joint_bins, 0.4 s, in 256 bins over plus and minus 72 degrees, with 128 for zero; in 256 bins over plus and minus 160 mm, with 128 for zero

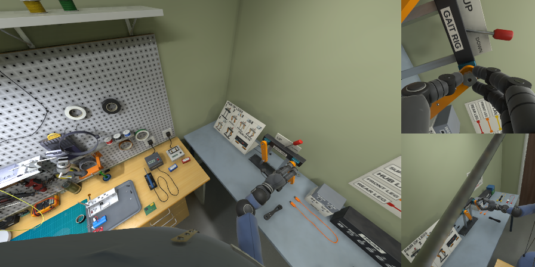R joints -16 1 -16 119 50 -4 9, 648 -324 273, 82 -57 3, -23 -29 93, 15, tips 0 -20 176, 15 16 177, -15 18 177. Torso joints 903. Base. Camera 128 21 959, 65 22 -73, 32 -95 0

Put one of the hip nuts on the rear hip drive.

128 128 128 128 129 127 194 0 128 128 128 128 128 128 128 128 128 128 128 128 128
